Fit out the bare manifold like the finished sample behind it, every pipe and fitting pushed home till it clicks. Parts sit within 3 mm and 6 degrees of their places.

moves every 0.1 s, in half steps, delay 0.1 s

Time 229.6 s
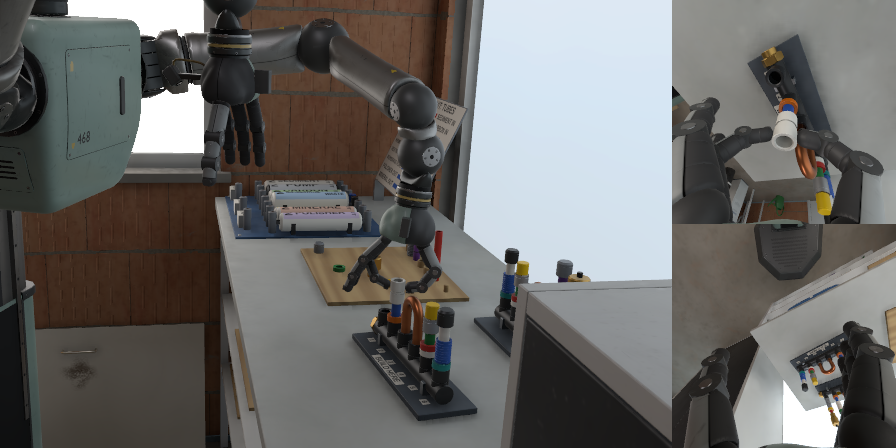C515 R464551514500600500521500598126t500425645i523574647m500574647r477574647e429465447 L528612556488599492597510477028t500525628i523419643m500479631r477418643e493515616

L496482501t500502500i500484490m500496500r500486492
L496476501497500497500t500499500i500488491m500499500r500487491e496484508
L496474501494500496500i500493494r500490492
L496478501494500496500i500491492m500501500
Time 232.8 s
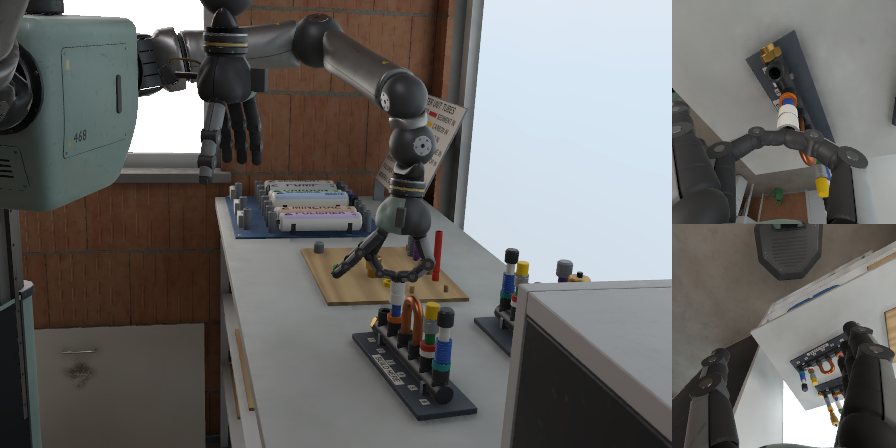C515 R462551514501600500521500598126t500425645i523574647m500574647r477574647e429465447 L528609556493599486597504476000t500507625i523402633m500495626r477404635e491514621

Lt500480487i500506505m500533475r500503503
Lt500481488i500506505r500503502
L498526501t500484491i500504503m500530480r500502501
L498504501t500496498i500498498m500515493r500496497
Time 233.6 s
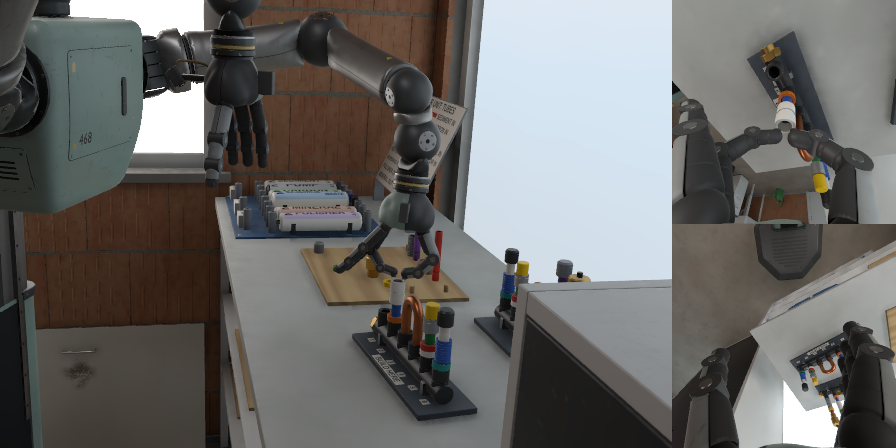C515 R465551513500600500521500598126t500425645i523574647m500574647r477574647e429465447 L529604557492599487597505478016t500518629i523406637m500485630r477402633e491511623

L506452568499476498500t500504500i500495496r500496496
L513470578499468498500
L516488579500464500500r500498498e477500558
L514496575500464500500i500496497e477500552
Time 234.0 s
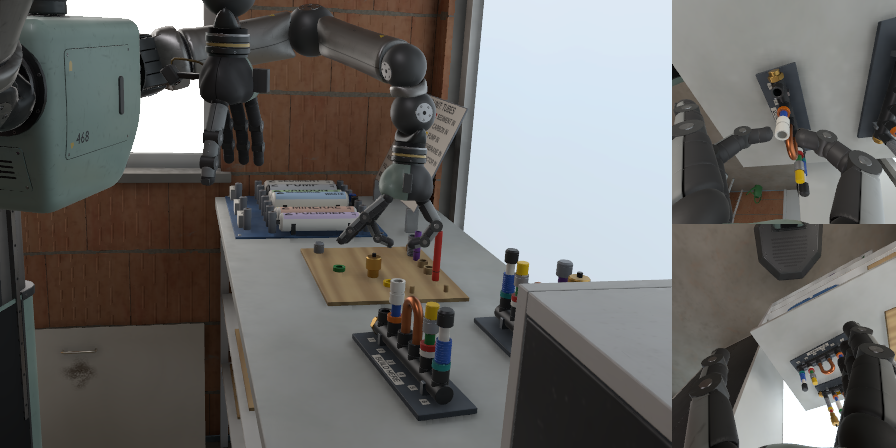C515 R464551514500600500521500598126t500425645i523574647m500574647r477574647e429465447 L531597573496599485600504500024t500522629i523404635m500481631r477398630e485509637

L512498568499462498500
L510500562499462498500i500496497
L507500561499462498500i500496496
L506500557499464498500
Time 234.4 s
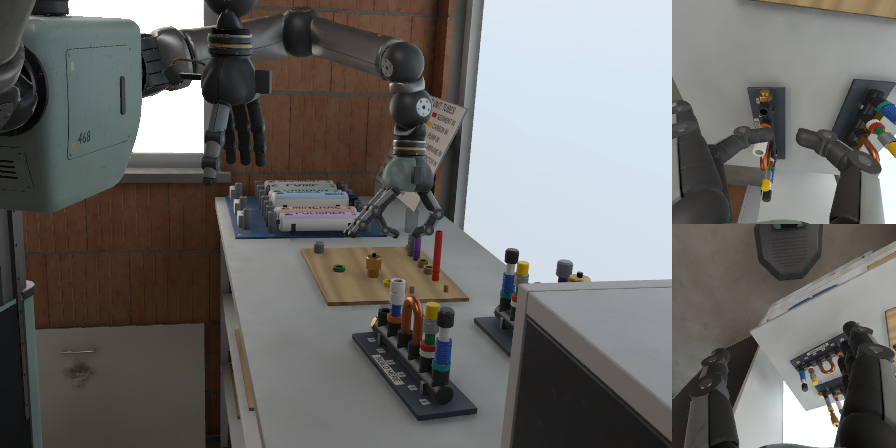C515 R464551514500600500521500598126t500425645i523574647m500574647r477574647e429465447 L534597587502599484596503528024t500522629i523400632m500481631r477397629e480510648

L507502554499464498500i500496497
L509502554501464497500i500497498
L507502553501462497500i500497497
L506500551499462498500
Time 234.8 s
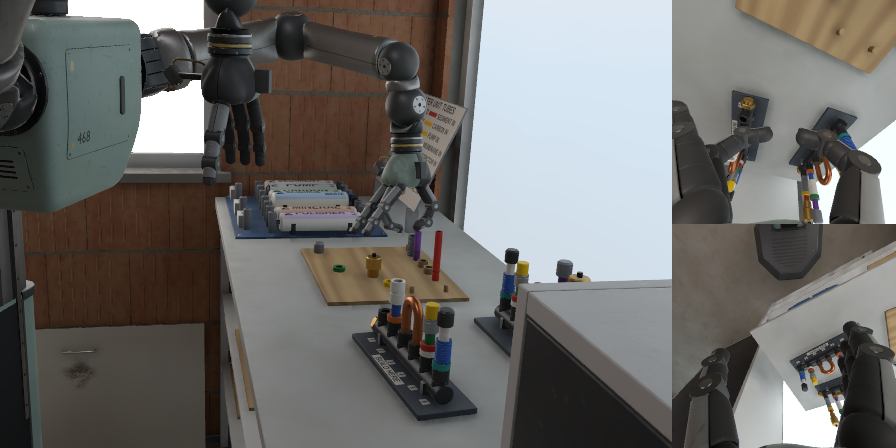C515 R464551514500600500521500598126t500425645i523574647m500574647r477574647e429465447 L537598599507599485584502554024t500522629i523398630m500481631r477397629e475513656

L506500549499464498500i500498498
L506500549499464498500e485502518
L507500546499462498500
L507498546499462498500
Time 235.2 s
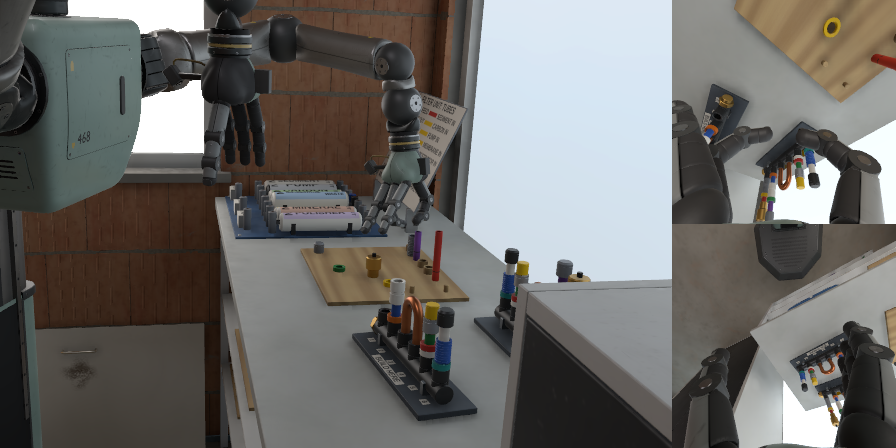C515 R464551514500600500521500598126t500425645i523574647m500574647r477574647e429465447 L538598609512598487569501573024t500522629i523399631m500481631r477397629e471514660

L507500546499464498500
L507500546501464497500
L505500547499464498500
L504500545499464498500
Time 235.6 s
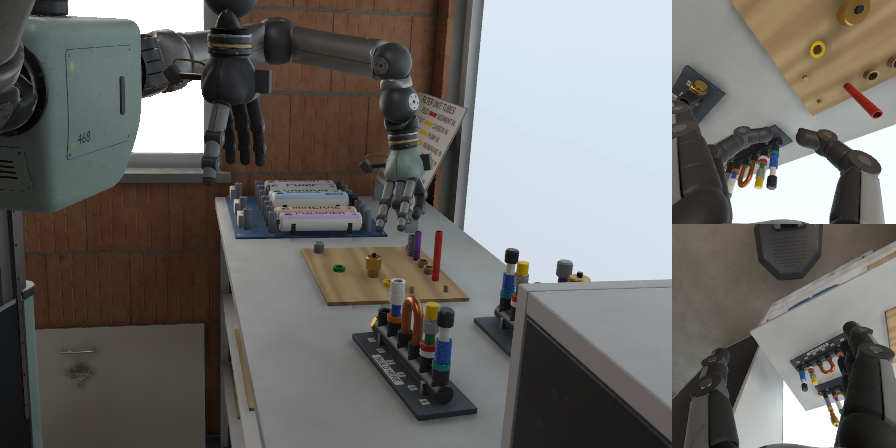C515 R464551514500600500521500598126t500425645i523574647m500574647r477574647e429465447 L541599621517598491543501590024t500522629i523399631m500481631r477397629e467516665

L505500547499462498500
L506500544499462498500
L507500546499464498500
L507500546501464497500
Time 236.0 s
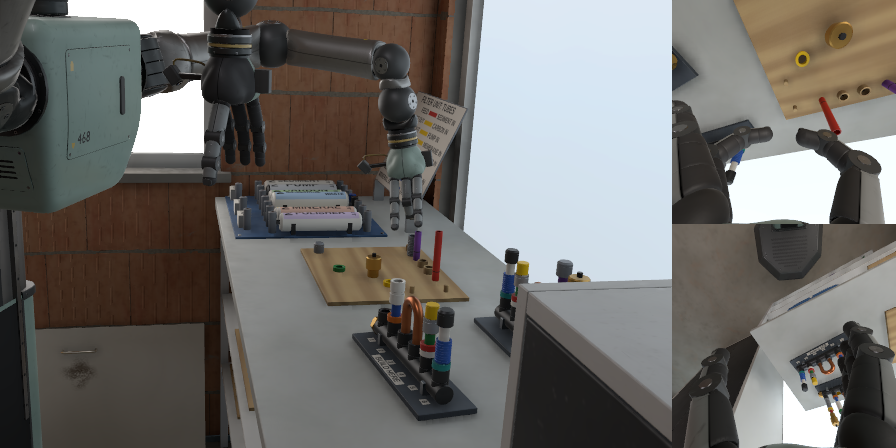C515 R464551514500600500521500598126t500425645i523574647m500574647r477574647e429465447 L543599631520598495515502599024t500522629i523399631m500481631r477397629e464518668

L507500548501462497500
L507500546499462498500e500498500
L507500548499462498500e498494501
L507498548499464498500
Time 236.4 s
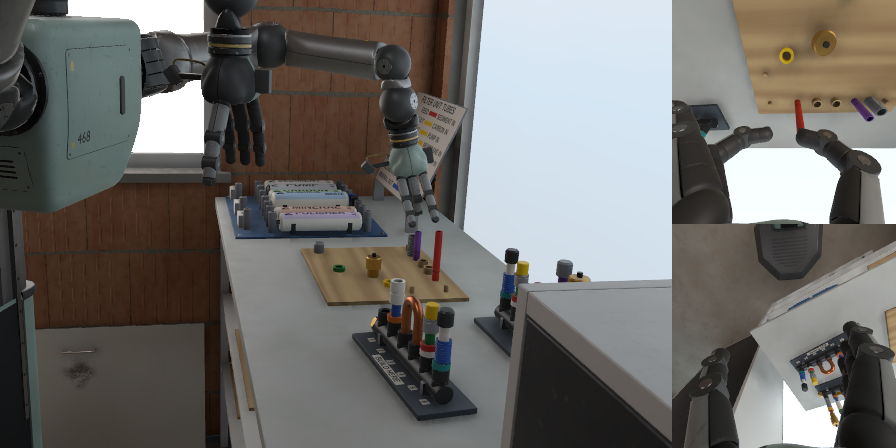C515 R464551514500600500521500598126t500425645i523574647m500574647r477574647e429465447 L545600642522598501486502599024t500522629i523399631m500481631r477397629e462517669

L506498551499464498500
L506500551499464498500
L509500552501464497500
L509500554501464497500
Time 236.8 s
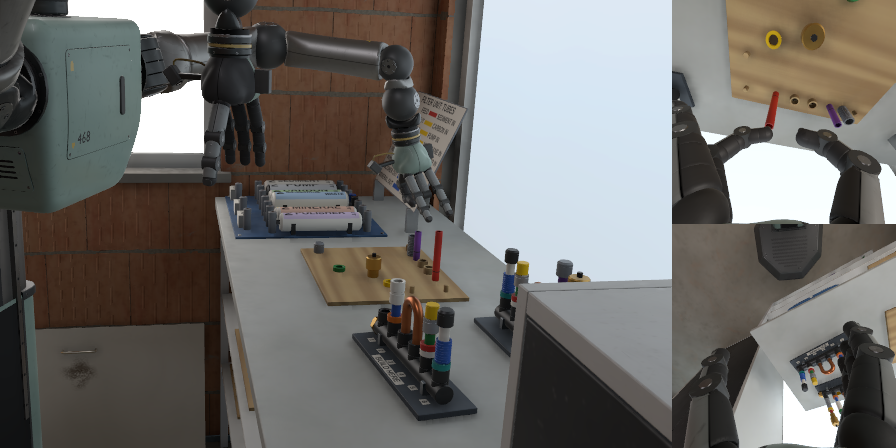C515 R464551514500600500521500598126t500425645i523574647m500574647r477574647e429465447 L547600654522597507460502592024t500522629i523399631m500481631r477397629e462518669

L508500556499462498500
L509504558499462498500
L510508562499464498500
L511514566501464497500
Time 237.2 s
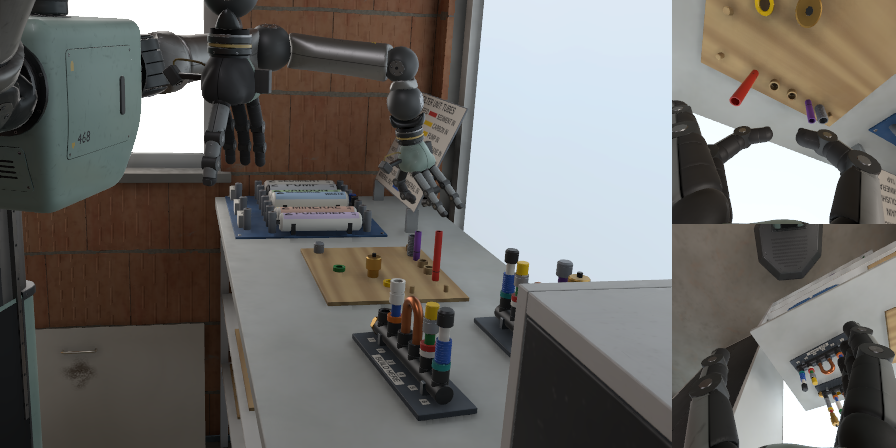C515 R464551514500600500521500598126t500425645i523574647m500574647r477574647e429465447 L550602668520597512436504577024t500522629i523399631m500481631r477397629e464520668

L511524566501464497500
L511536566499466498500
L507546553499474498500
L504548532501484497500
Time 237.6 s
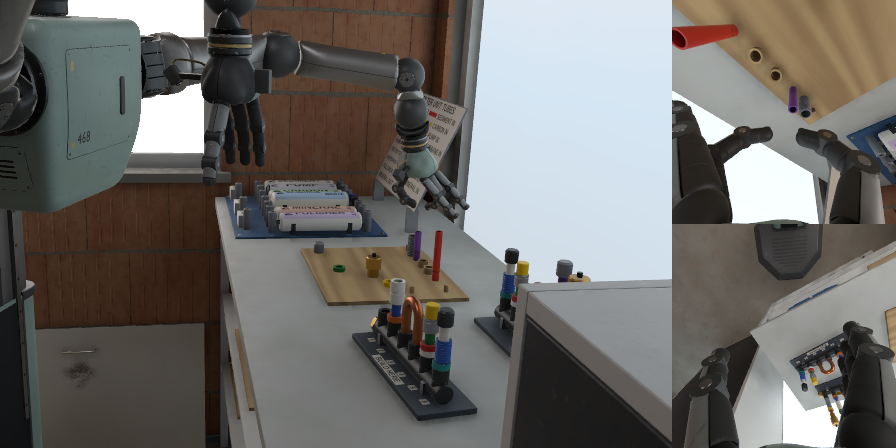C515 R464551514500600500521500598126t500425645i523574647m500574647r477574647e429465447 L553610682517597516419505559024t500522629i523399631m500481631r477397629e468524664

L502542518501492497500
L497528505
L496514499
hold
